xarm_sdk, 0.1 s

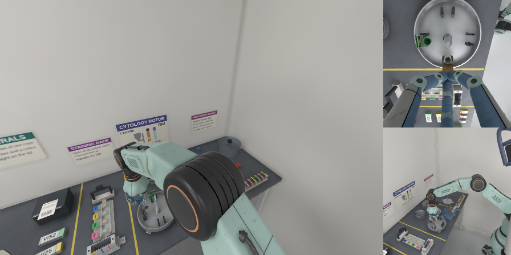R 464 383 144, 0 1 -100, -99 13 0, 0, tips 0 -7 147, 7 4 147, -8 5 147. Base. Head -5 30. Camera 65 202 720, 87 -8 -49, -9 -100 0
arm.set_servo_cartesian([464.2, 383.5, 144.3, -179.8, 0.3, -97.3])
arm.set_gripper_position(0)
arm.move_thumb(0.0, -6.9, 146.6)
arm.move_index(6.6, 3.8, 146.7)
arm.move_middle(-8.2, 4.8, 146.8)
base.move(0.0, 0.0, 0.0)
head.move(-5.0, 29.6)

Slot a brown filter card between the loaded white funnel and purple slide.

arm.set_servo_cartesian([464.3, 383.5, 135.3, -179.7, 0.4, -97.4])
arm.move_thumb(0.0, -1.4, 143.8)
arm.move_index(-0.4, 0.4, 142.0)
arm.move_middle(-1.1, 0.5, 142.0)
